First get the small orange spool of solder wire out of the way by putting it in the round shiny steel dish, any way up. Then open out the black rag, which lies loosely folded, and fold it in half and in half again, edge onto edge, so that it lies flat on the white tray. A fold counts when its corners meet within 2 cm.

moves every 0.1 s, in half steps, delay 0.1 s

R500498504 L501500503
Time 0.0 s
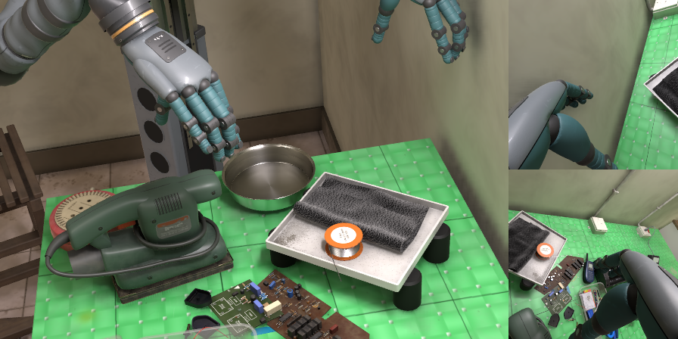C536 R469644470500600500579500438096t515488623i521606624m504606625r487607622l472604602e401633509 L545651522500600500421500562096t515512623i521394624m504394625r487393622l472396602e543642589

R499500502 L501496503
R499500502e500494504 L498488503e499488497
Re499488511 L498478503e498478499
R500500504e498484515 L498472503e500472500
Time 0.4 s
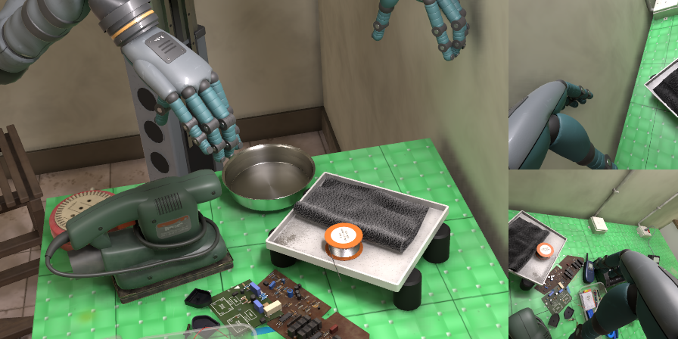C536 R469644469500600500579500438096t515488623i521606624m504606625r487607622l472604602e401633510 L545649522500600500421500562096t515512623i521394624m504394625r487393622l472396602e544641589

Re497482517 L500470504e500468500
Re497480517 L501468503e500468500
Re498482515 L501470503e498470499
R499498502e499484511 L499476502e498476499
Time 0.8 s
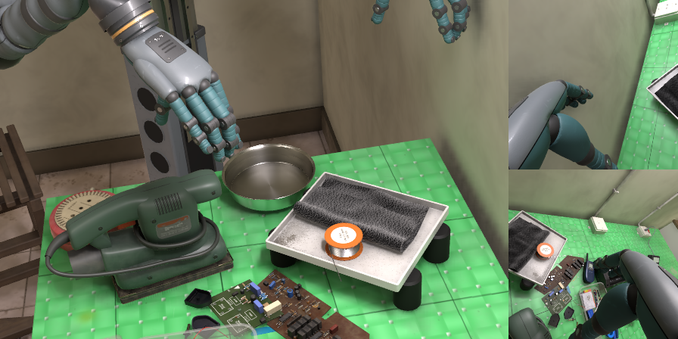C536 R469645470500600500579500438096t515488623i521606624m504606625r487607622l472604602e401629514 L545642522500600500421500562096t515512623i521394624m504394625r487393622l472396602e544634589

Re499488506 L499484502e501482498
R500498504
hold
L500498504
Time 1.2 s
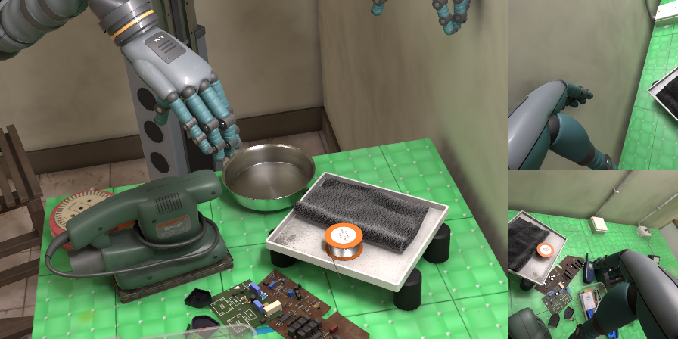C536 R469645470500600500579500438096t515488623i521606624m504606625r487607622l472604602e400626516 L545639522500600500421500562096t515512623i521394624m504394625r487393622l472396602e544631589

hold
hold
R517504503500498500500t500502501i500498501m500497500r500497500l500498501 L488518505494500494500e502508513
R540512502500494500500t500508501i500492501m500492500r500492500l500494503 L474542506489500487500e502518529
R564520502498492499500t500511501i500489501m500488500r500488500l500492504 L463564509486500480500e493532537
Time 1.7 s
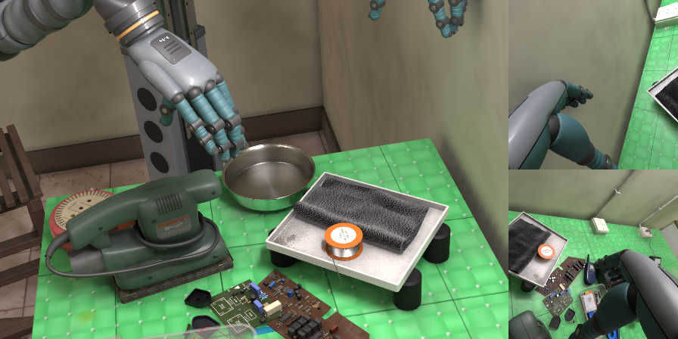C536 R472646470500600501579501439096t515489623i521604625m504605625r487605622l472603603e401626515 L543642522503600497421504562096t515512623i521394624m504394625r487393622l472396602e544631590

R579526503498490499500t500512500i500487500m500488500r500488500 L457580510483500477500e478542543
R586532503500490500500t500504500i500499500m500499500r500494500l501495502 L451586509479500476500
R584536502498490499500t500507501i500497500m500498500r500494500l501494503e552496453 L447586509479500476500
R575548501498490499500t500504500i500498500m500498500r500498500 L451584518480500475500
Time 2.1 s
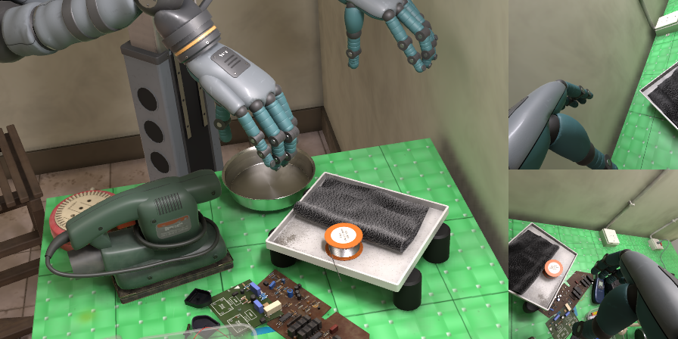C536 R489652469499600500584501445079t515501624i521594626m504595625r488592622l472595607e407622504 L534660523521596484424526559096t515512623i521394624m504394625r487393622l472396602e540640600

R566562501499492497500m500495500r500497500 L457578531480500475500
R560572504499492497500i500497500m500495500 L470570552480500475500
R555578504499492497500t500504500i500497500m500498500 L480564571480500475500
R551578504498494499500t499500500i500498500m500498500 L486560582482500476500
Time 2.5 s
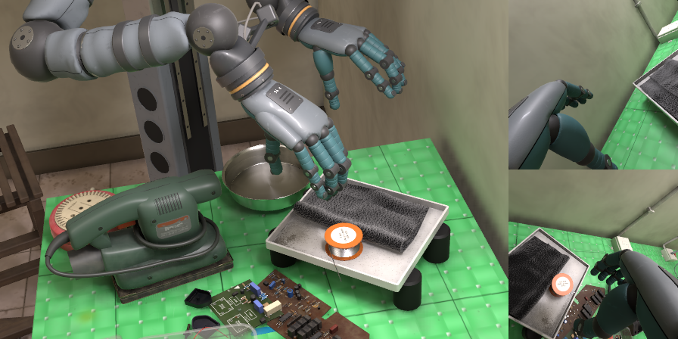C536 R504667469499600500587501451069t515505624i521589625m504590625r488589622l473591609e419628501 L527676531539587470431550553096t515512623i521394624m504394625r487393622l472396602e533648611

R546572503498494499500t500499500 L486558582482500476500
R535554504t500498500 L487558580482500476500
R522536501499496497500 L489554576482500478500e481506538
R512518502 L489542563485500482500e483504522
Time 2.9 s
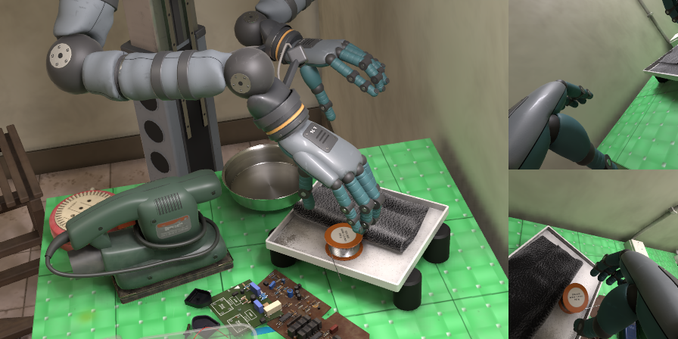C536 R512681469500600500589500454068t515505624i521588625m504589625r488589622l473591609e428636503 L524689549554573458443568545096t515512623i521394624m504394625r487393622l472396602e529651625

R503504502500500500500 L493528544489500487500
L497514521
L501504507
L501500503500500500500
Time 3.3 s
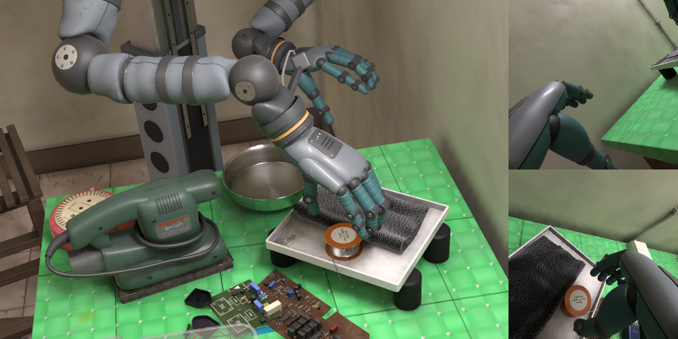C536 R513682469500600500589500455068t515505624i521588625m504589625r488589622l473591609e430636504 L523694556559566453448575541096t515512623i521394624m504394625r487393622l472396602e526651629

hold
R500498504
hold
R500498504
R499498506 L501500503
hold
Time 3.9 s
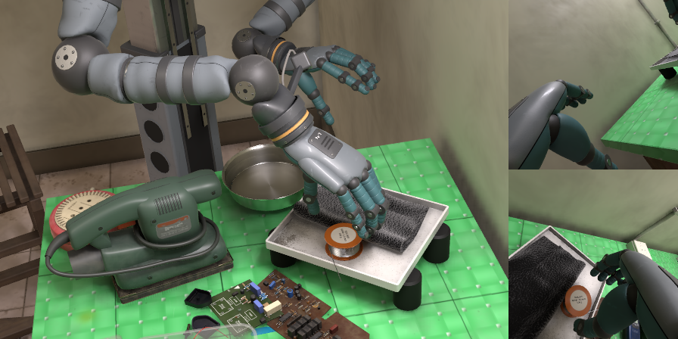C536 R513682469500600500589500455068t515505624i521588625m504589625r488589622l473591609e430636504 L523694556559566453448575541096t515512623i521394624m504394625r487393622l472396602e526651629

hold
hold
R499514502
R497528501
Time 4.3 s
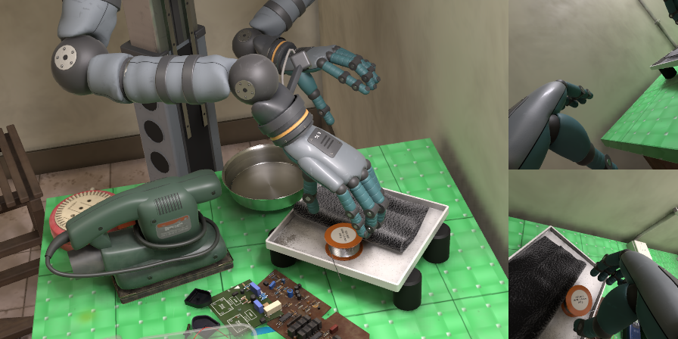C536 R513682470500600500589500455068t515505624i521588625m504589625r488589622l473591609e430637504 L523694556559566453448575541096t515512623i521394624m504394625r487393622l472396602e526651629

R498534503
R498532503
R498532503
R501528503
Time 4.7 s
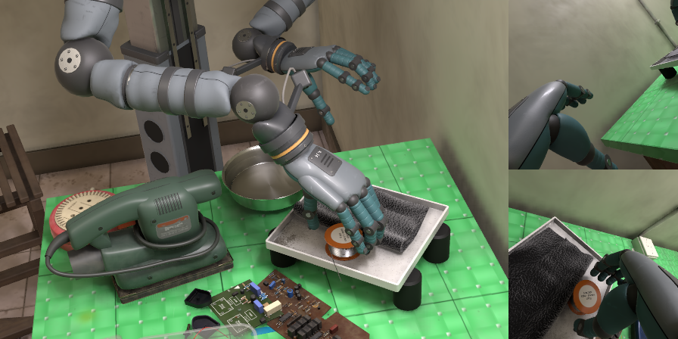C536 R513690470500600500589500455068t515505624i521588625m504589625r488589622l473591609e430638506 L523694556559566453448575541096t515512623i521394624m504394625r487393622l472396602e526651629

R501522503
R499514502
hold
R499502502
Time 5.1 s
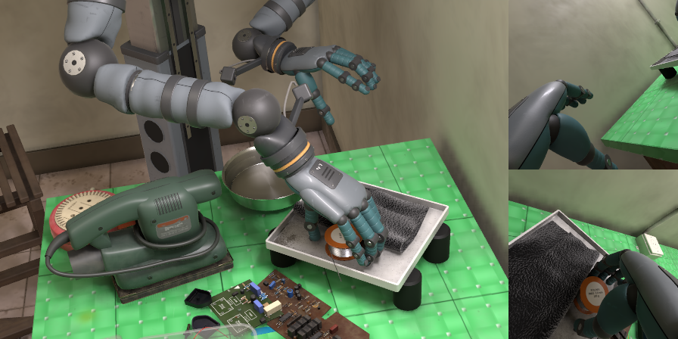C536 R513694470500600500589500455068t515505624i521588625m504588625r488589622l473591609e431640507 L523694556559566453448575541096t515512623i521394624m504394625r487393622l472396602e526651629

hold
hold
R498494503t500503500i500498500m500497500r500497500l500496501
R498488503t500505500i500495500m500495500r500495500l500494501
Rt500505500m500495500r500495500
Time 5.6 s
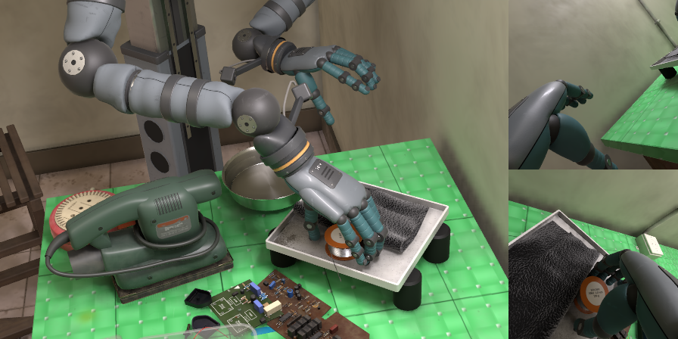C536 R513694470500600500589500455066t515506624i521587625m504587625r488587622l473588609e431640507 L523694556559566453448575541096t515512623i521394624m504394625r487393622l472396602e526651629

R501494503t500505500i500495500m500495500r500495500l500496500
Rt500504500i500495500m500495500r500495500l500497500
Rt500504500i500495500m500495500r500495500l500497500
Rt500504500i500495500m500495500r500495500l500497500
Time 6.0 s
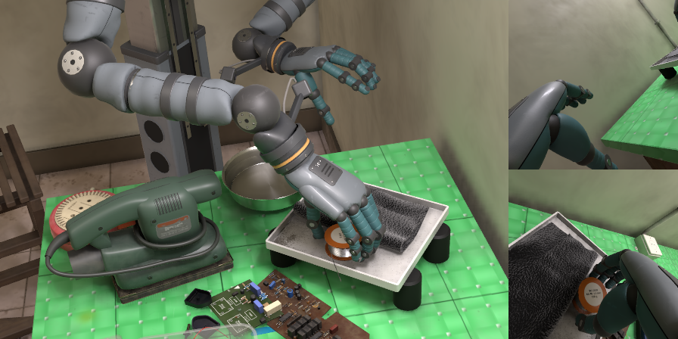C536 R513693470500600500589500455053t515512624i521581625m504580625r488581622l473582610e431639507 L523694556559566453448575541096t515512623i521394624m504394625r487393622l472396602e526651629

Rt500504500i500495500m500495500r500495500l500497500
R499498502t500504500i500495500m500495500r500495500l500497500
Rt500504500i500495500m500495500r500495500l500497500
Rt500504500i500495500m500495500r500495500
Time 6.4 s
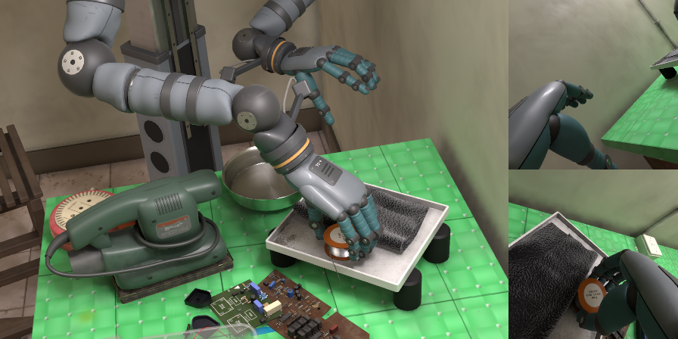C536 R513693470500600500589500455043t515517624i521575626m504574625r488575622l473579610e431639507 L523694556559566453448575541096t515512623i521394624m504394625r487393622l472396602e526651629

Rt500499500i500500499m500495500r500495500l500497500
Rt500503500i500498500m499500500r500495500l500494500
R499496502t500510498i500496499m500500499l500493500
R499478502t501516497i500493499m500499499
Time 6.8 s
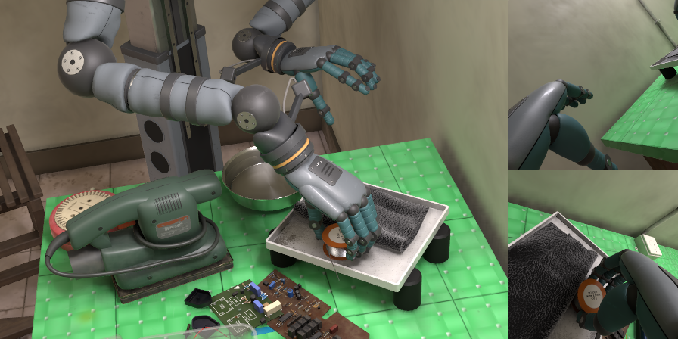C536 R513693470500600500589500455042t515516625i521573625m504572626r488569622l473573610e431639507 L523694556559566453448575541096t515512623i521394624m504394625r487393622l472396602e526651629

R500456504i500492499m500497499
R497452514500504500500t501513498i500491499m500494499r500499500l500498500
R491458527500510500500
R479478553500522500500i499491498r500499500
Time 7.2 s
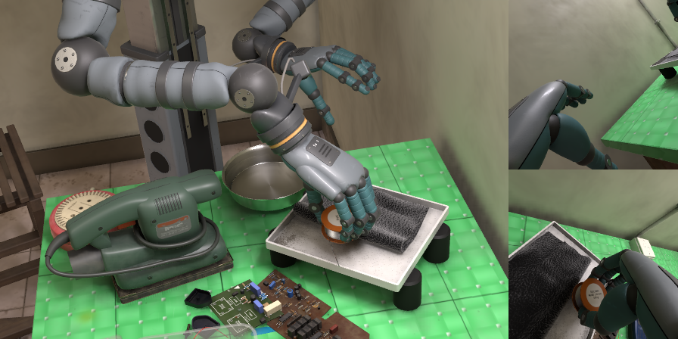C536 R512685471500600500588500453037t515521624i522572626m504572625r488567622l473569610e429638506 L523694556559566453448575541096t515512623i521394624m504394625r487393622l472396602e526651629

R469494574500532500500
R466502584500536500500
R468502585500536500500
R467504587500536500500
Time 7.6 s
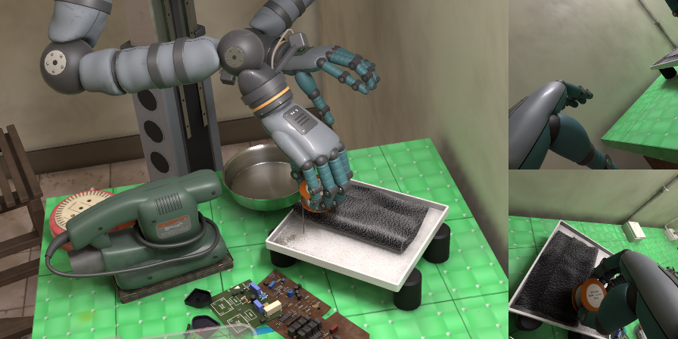C536 R506684487500600500574500433037t515520624i521572625m504572625r488567622l473569610e422642515 L523694556559566453448575541096t515512623i521394624m504394625r487393622l472396602e526651629

R467504587499536502500
R467504587501536503500
R465504586502536501500
R465504586500536500500
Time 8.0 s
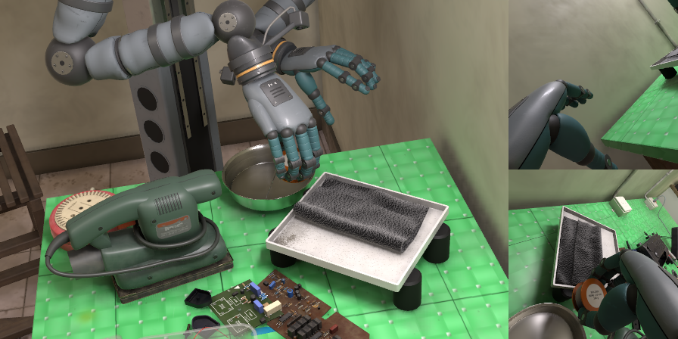C536 R498684506500600500553500415037t515520624i521572625m504572625r488567622l473569610e419649532 L523694556559566453448575541096t515512623i521394624m504394625r487393622l472396602e526651629

R467504582500536500500
R472508569500530500500
R479516553499522502500
R489526528501512503500
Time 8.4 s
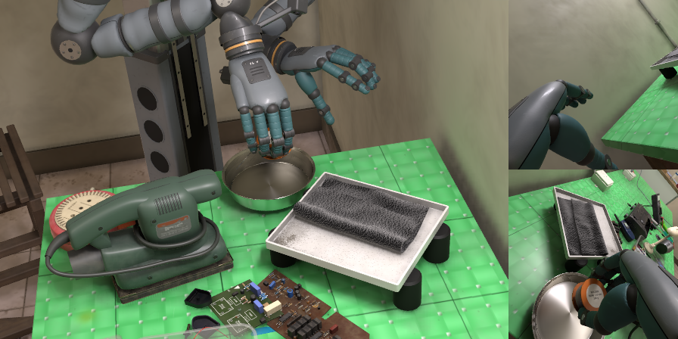C536 R492686522501600500530499405037t515520624i521572625m504572625r488567622l473569610e418650551 L523694557559566453448575541096t515512623i521394624m504394625r487393622l472396602e526651629

R494532510
R499522502
hold
hold
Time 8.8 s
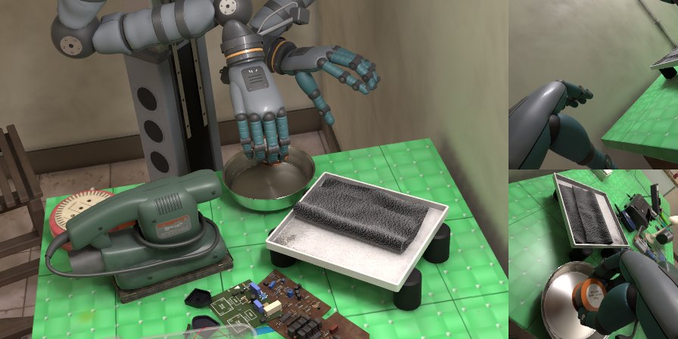C536 R491691524500600500527500404037t515520624i521572625m504572625r488567622l473569610e417650555 L523694556559566453448575541096t515512623i521394624m504394625r487393622l472396602e526651629

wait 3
R498498499
hold
R498500499
hold
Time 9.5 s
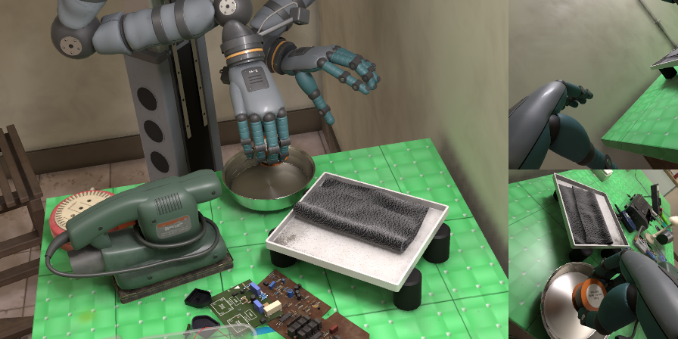C536 R491691524500600500527500404037t515520624i521572625m504572625r488567622l473569610e417650555 L523694556559566453448575541096t515512623i521394624m504394625r487393622l472396602e526651629

hold
R499518502
R499536502
R497542501
R497542501t500512498m501494498r500499500
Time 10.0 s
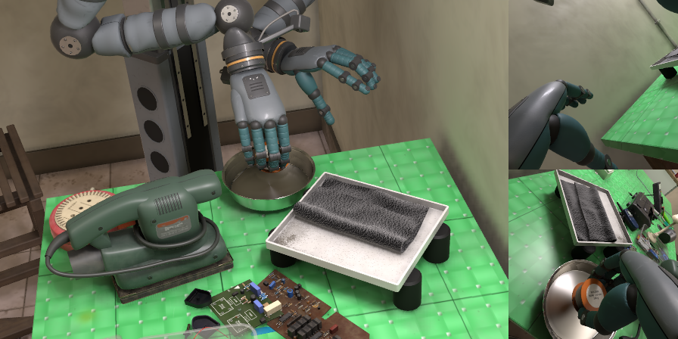C536 R491695524500600500527500404037t515520624i521572625m504572625r488567622l473569610e417650555 L523694556559566453448575541096t515512623i521394624m504394625r487393622l472396602e526651629

R499534502
R499522502
R499510502
hold
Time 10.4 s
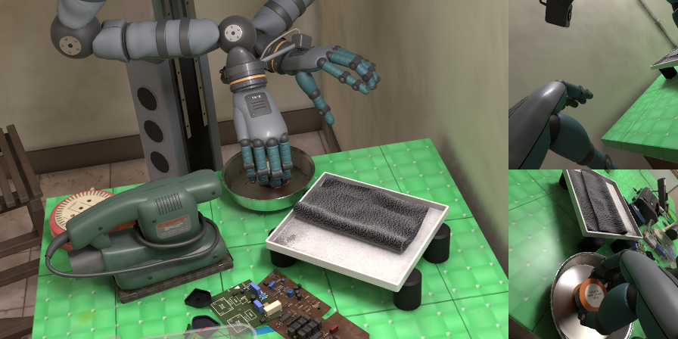C536 R491703524499600500527500404037t515520624i521572625m504571625r488566622l473569610e417650555 L523694557559566453448575541096t515512623i521394624m504394625r487393622l472396602e526651629

hold
hold
R497500501t500510499i500494499m500497499
Rt500503500i500498500m500499500
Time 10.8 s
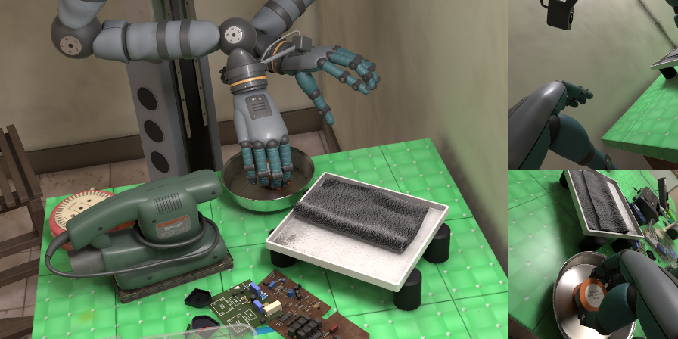C536 R491703524499600500527500404037t515520624i521571625m504571625r488566622l473569610e417650555 L523694556559566453448575541096t515512623i521394624m504394625r487393622l472396602e526651629

Rt500499500i500501500m500501500r500501500l500501500
Rt500499500i500501500m500501500r500502500l500502500
Rt500499500i500502500m500502500r500503500l500503500
Rt500498500i500502500m500502500r500503500l500503500
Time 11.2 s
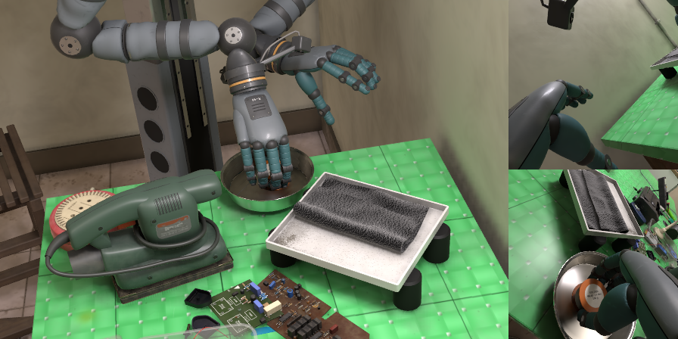C536 R491703524500600500527500404040t515517624i521573625m504572625r488567622l473569610e417650555 L523694556559566453448575541096t515512623i521394624m504394625r487393622l472396602e526651629

Rt500495500i500507500m500507500r500507500l500507500
Rt500489500i500511500m500511500r500512500l500517500
Rt500492500r500512500
Rt500496500m500506500r500511500
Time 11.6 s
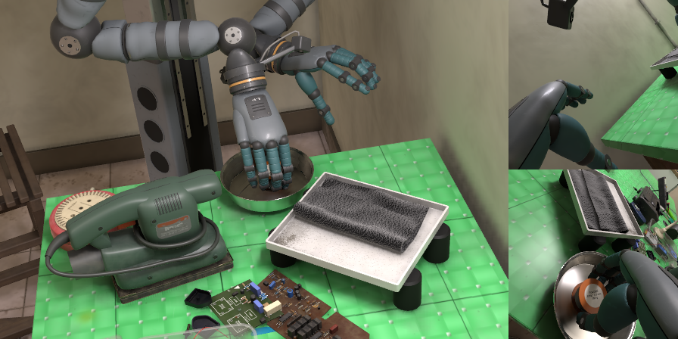C536 R491703524500600500527500404052t515512624i521580625m504579625r488574622l472579610e417650555 L523694556559566453448575541096t515512623i521394624m504394625r487393622l472396602e526651629

Rr500507500
hold
hold
hold
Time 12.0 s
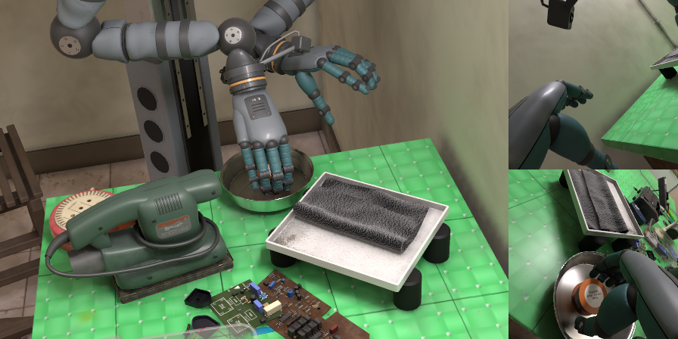C536 R491703524500600500527500404062t515508624i521585625m504585625r488586622l472588609e417650555 L523694556559566453448575541096t515512623i521394624m504394625r487393622l472396602e526651629

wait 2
R499496502
R499478502e498500495
R499456502e498500496
R500436500e502500501
R504428498500504500500e512506500
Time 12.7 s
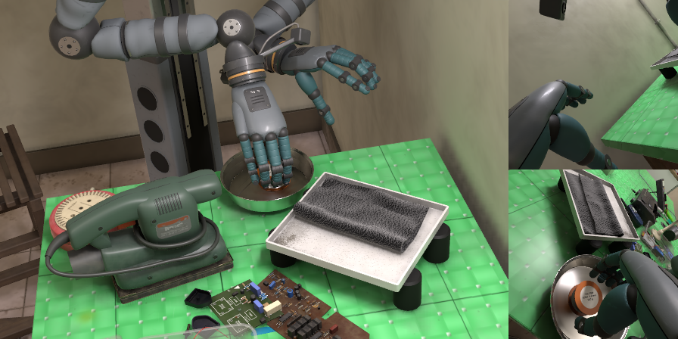C536 R491698524500600500527500404062t515508624i521585625m504585625r488586622l472588609e416650554 L523694556559566453448575541096t515512623i521394624m504394625r487393622l472396602e526651629

R516444484498512499500e536516481
R529468468498522499500e558524475
R539484456497530501500e579526487
R545492450499534502500e588522495
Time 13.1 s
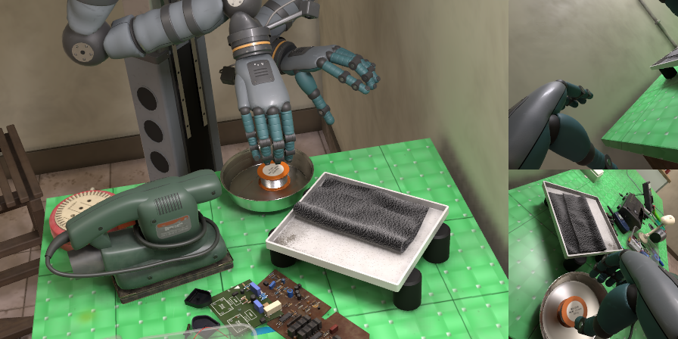C536 R494687520500600499518499402062t515508624i521585625m504585625r488586622l472588609e424653552 L523694557559566453448575541096t515512623i521394624m504394625r487393622l472396602e526651629

R545496450498534499500e590514491
R545496450498536499500
R545496450497536501500
R546496448497534501500e585494468
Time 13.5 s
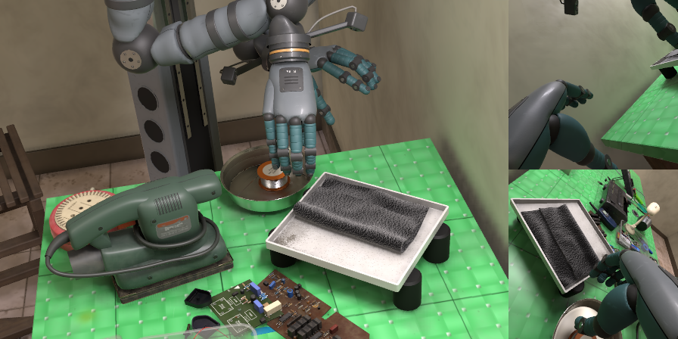C536 R504685509500600499491499400062t515508624i521585625m504585625r488586622l472588609e444656550 L523694556559566453448575541096t515512623i521394624m504394625r487393622l472396602e526651629

R546496448498534499500e576488447
R544496447498536499500e573480440
R542496450497534501500e571474448
R539496456497530501500e565470454
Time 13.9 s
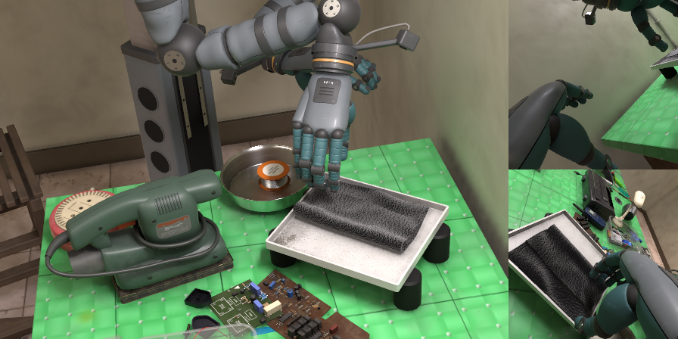C536 R515685497499600498464497407062t515508624i521585625m504585625r488586622l472588609e461653540 L523694556559566453448575541096t515512623i521394624m504394625r487393622l472396602e526651629

R530498467498524499500e549474459
R520498477498516499500e530478467
R507498488498508499500e515488481
hold
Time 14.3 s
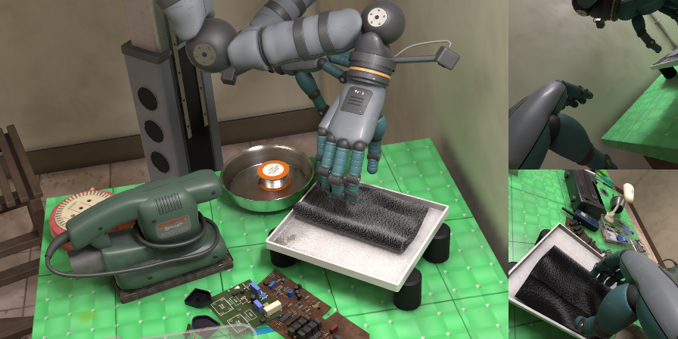C536 R522685489498600497447496415062t515508624i521585625m504585625r488586622l472588610e472648531 L523694556559566453448575541096t515512623i521394624m504394625r487393622l472396602e526651629

hold
hold
hold
hold
R500506500t500506500i500494500m500495500r500495500l500497500
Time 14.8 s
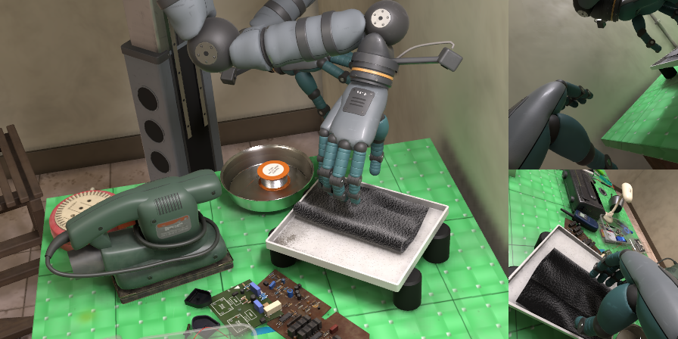C536 R522684488498600496446496416062t515508624i521585625m504585625r488586622l472588609e473647530 L523694557559566453448575541096t515512623i521394624m504394625r487393622l472396602e526651629

R501514498t500512500i500489500m500489500r500489500l500491500
R504518498t500512500i500488500m500488500r500488500l500491499
R503516499t500504500i500499500m500499500r500494500l500493499
R500514500t500499500i500499500m500499500l500501500
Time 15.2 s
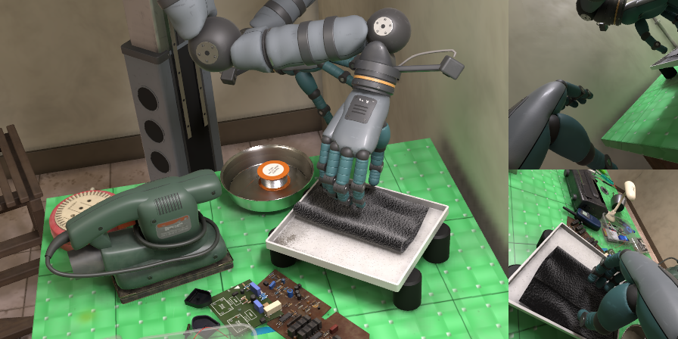C536 R523688488498600496447496416040t515519624i521574625m504574625r488575622l473579609e473647531 L523694556559566453448575541096t515512623i521394624m504394625r487393622l472396602e526651629

R498514499t500499500i500499500r500498500l500497500
R498514499t500505500i499495500m500497500
R499512502t500502500i500498500l500499500
R499512502t500503500i500498500l500499500
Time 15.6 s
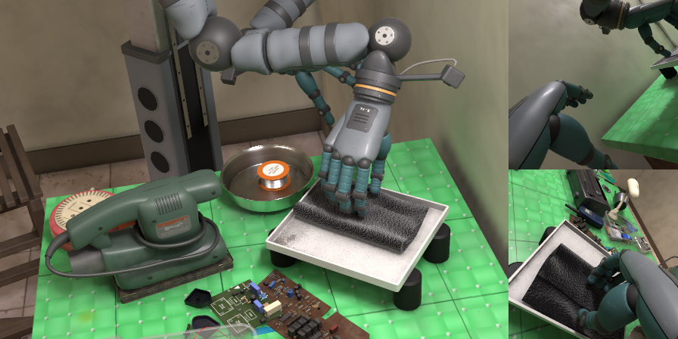C536 R523691487498600496447496416039t515520624i521572625m504574625r488573622l473576609e473647531 L523694556559566453448575541096t515512623i521394624m504394625r487393622l472396602e526651629

R499510502t501507499i500496500m500497500l500499500
R497506501t500501500i499500500m500498500
Ri500501500m500499500
hold
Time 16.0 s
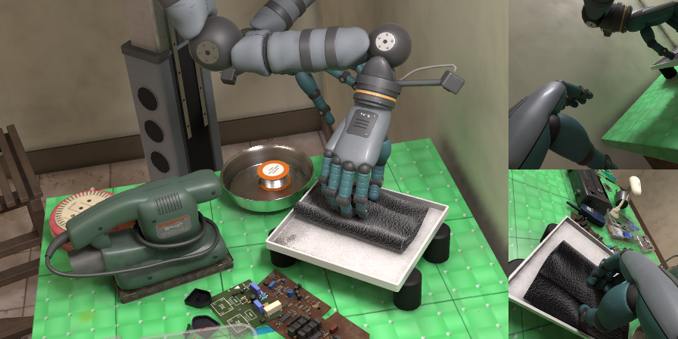C536 R523693487498600496447496416033t515524624i521571625m504572625r488572622l472575609e473648531 L523694556559566453448575541096t515512623i521394624m504394625r487393622l472396602e526651629

hold
R498498499t500503500i500497500m500497500r500497500l500497500
R497498498t500505500i500495500m500495500r500494500l500495500
R496500495i500495500l500495500
R494500494t500505500i500495500m500495500r500494500l500495500
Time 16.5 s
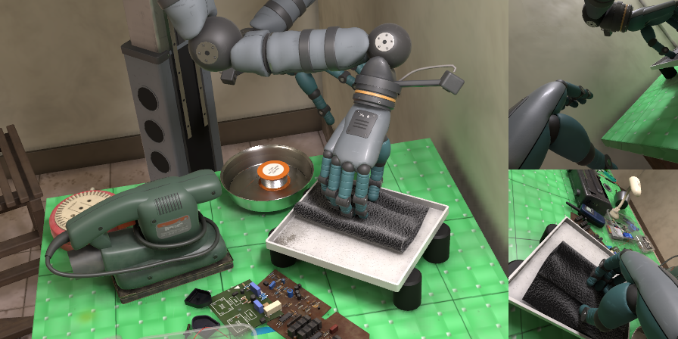C536 R523693487498600496447496416030t515524624i521569625m504570625r488570622l472573609e473648531 L523694557559566453448575541096t515512623i521394624m504394625r487393622l472396602e526651629

Rt500504500i500495500m500495500r500494500l500495500
R495500497t500504500i500495500m500495500r500494500l500495500
R495500497t500504500i500494500m500495500r500494500l500495500
R496498495t500504500i500494500m500495500r500494500l500495500
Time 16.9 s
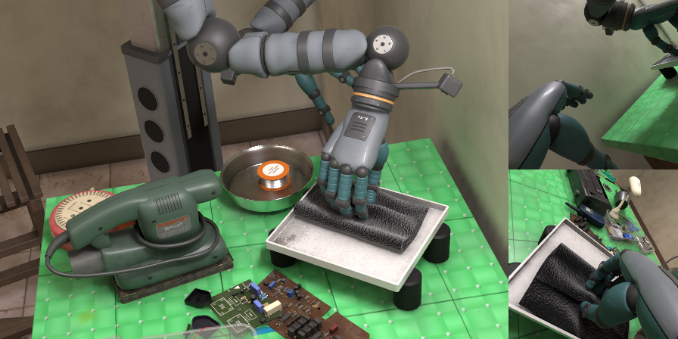C536 R522693486498600496447496416018t515530624i521562626m504563625r488561622l472565609e473648531 L523694556559566453448575541096t515512623i521394624m504394625r487393622l472396602e526651629

R496498495t500505500i500494500m500495500r500494500l500495500
R495500497t500505500i500494500m500495500r500494500l500495500
R495500497t500505500i500494500m500495500r500494500l500495500
R496500495t500505500i500494500m500495500r500494499l501495500
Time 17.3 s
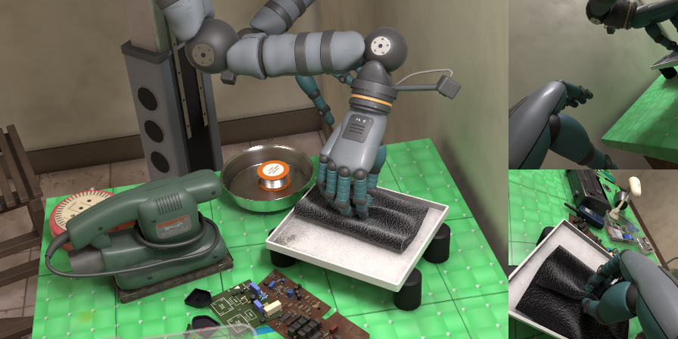C536 R521693485498600496447496416006t515535625i521555626m504557625r488554622l472559609e472648530 L523694556559566453448575541096t515512623i521394624m504394625r487393622l472396602e526651629

R498498496t500506500i500493499m500495500r500494499l501495500
R497498498t500507499i500493498m500495500l500495500
R497498498t500505499m500494500l500495500
Ri499496499m500494499l500495500
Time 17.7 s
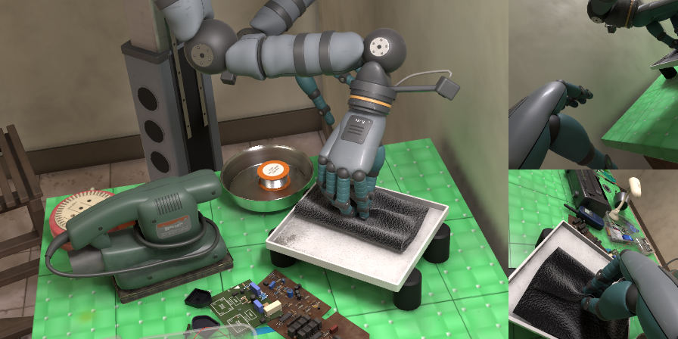C536 R521693484498600496447496416002t515535626i522552626m504552626r488548621l472553609e472648530 L523694556559566453448575541096t515512623i521394624m504394625r487393622l472396602e526651629

R497494501t500512497i499494498m500498498
R499488502t501518495i499492497m500498498
R499484502t502523492i499489495m501496497
R499482502
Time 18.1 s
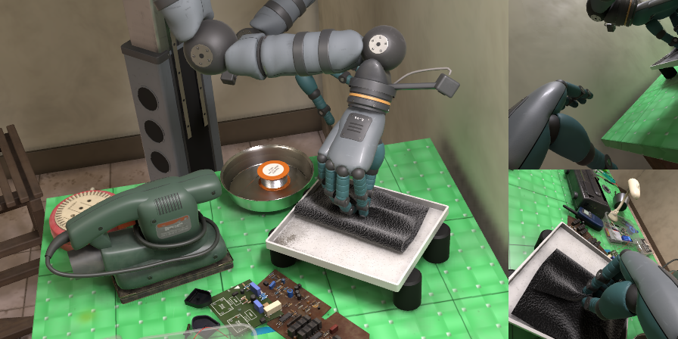C536 R521691484498600496447496416000t515536626i522552626m503551626r488547621l472549609e471648530 L523694556559566453448575541096t515512623i521394624m504394625r487393622l472396602e526651629

R497488501
R497494501t501520493i498487495
hold
hold
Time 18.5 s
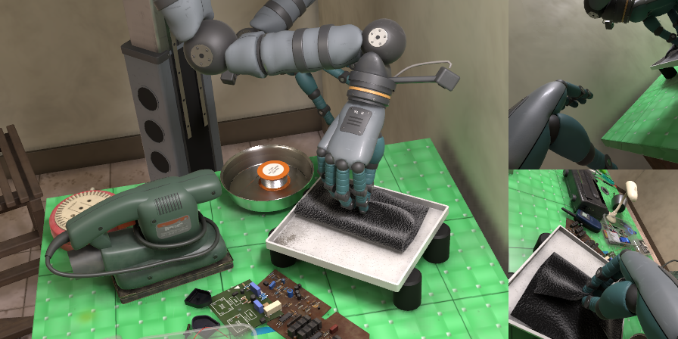C536 R521689484498600496447496416000t516538625i522553626m504552626r488547621l472549609e471648529 L523694556559566453448575541096t515512623i521394624m504394625r487393622l472396602e526651629

R494484494
R488470484
R482472471494500503500
R475484463489500507500
